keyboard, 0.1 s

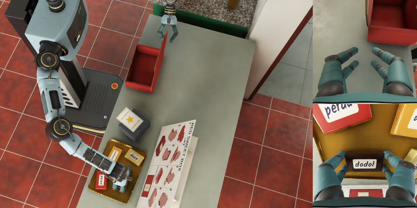R -165 1665 231, 0 100 0, 30 0 95, 81, tips 19 -49 131, 19 48 131, -19 48 131, -19 -49 131. L 57 1630 989, -9 68 -72, -99 0 12, 30, tips 18 23 131, 19 -23 131, -19 -23 131, -19 23 131. Base. Camera 1685, 0 94 35, 100 0 0

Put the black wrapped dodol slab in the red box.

R> r12 x14
